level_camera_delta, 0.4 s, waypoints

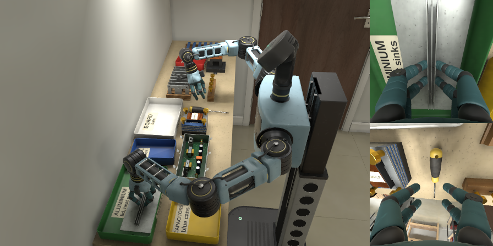R 39 953 1387, 29 94 -18, 15 14 98, 42, tips 19 -29 131, 19 30 132, -19 29 131, -19 -29 131. L -213 1045 797, 0 100 0, 99 0 -15, 9, tips 19 13 129, 19 -12 130, -19 -12 130, -19 13 130. Base. Camera 1069, -3 64 77, 100 5 0

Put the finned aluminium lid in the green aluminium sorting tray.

R500500500500500500501t500500500i500500500m500501500r500500500 L500502500500500500509t500504500i500495500m500495500r500505500 B500500500
